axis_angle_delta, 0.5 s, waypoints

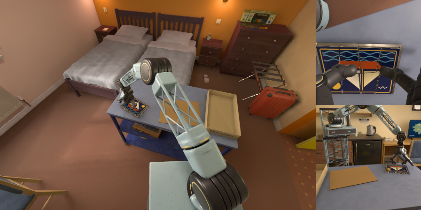R 763 440 884, 1 2 -100, 62 78 2, 49, tips 0 -37 158, 30 125 157, 0 35 161, -30 125 156. Base. Camera 16 202 1801, 63 -2 -78, -3 -100 0

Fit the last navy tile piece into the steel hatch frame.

position: -0.1 -2.6 8.1; rotation: -0.57 0.33 -0.75 0.5; gripper: 4.9; thumb: 0.0 0.0 0.0; index: 0.0 0.1 -0.2; middle: 0.0 0.1 0.0; ring: 0.0 0.0 0.0
base: 0.0 0.0 0.0
